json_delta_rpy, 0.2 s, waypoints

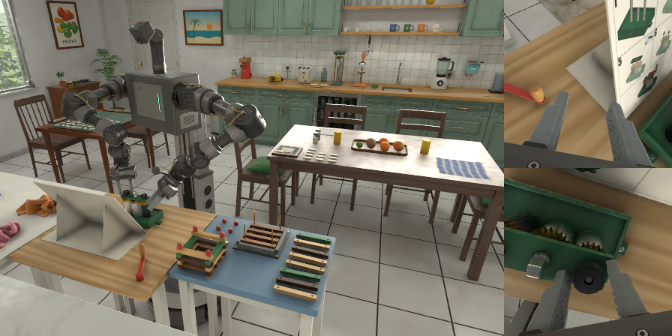R 368 64 141, 0 0 -100, 72 -69 0, 39. L 441 353 205, 58 -41 -71, -58 -81 0, 41. Base. Camera 1134 1396 880, -73 -56 -40, -61 79 -1

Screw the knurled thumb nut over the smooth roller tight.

{"right": {"position": {"x": 0.1, "y": 0.3, "z": 0.9}, "rotation": {"roll": 0.0, "pitch": 0.0, "yaw": 30.5}}, "left": {"position": {"x": -0.1, "y": 0.4, "z": 0.4}}}
